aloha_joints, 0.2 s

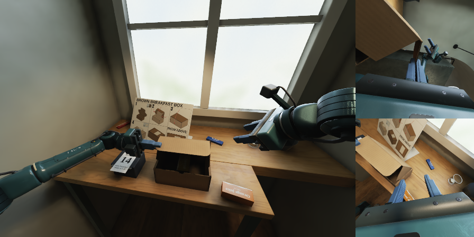R joints 113 60 -92 130 -105 61 21, 460 -137 1216, 66 36 -66, 70 -61 37, 50. L joints 47 59 -53 95 -21 61 -4, 456 149 1128, 0 -100 0, -7 0 100, 2. Torso joints 472. Base. Camera 119 15 1429, 87 15 -46, 17 -99 0
[0.812, 1.025, -0.925, 1.654, -0.368, 1.067, -0.074, 0.02, 1.979, 1.044, -1.613, 2.273, -1.831, 1.069, 0.367, 0.45, 0.472, 0.000, 0.000, 0.000]

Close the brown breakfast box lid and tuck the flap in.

[0.814, 1.022, -0.926, 1.649, -0.361, 1.069, -0.062, 0.16, 1.979, 1.044, -1.613, 2.272, -1.831, 1.069, 0.367, 0.45, 0.472, 0.000, 0.000, 0.000]
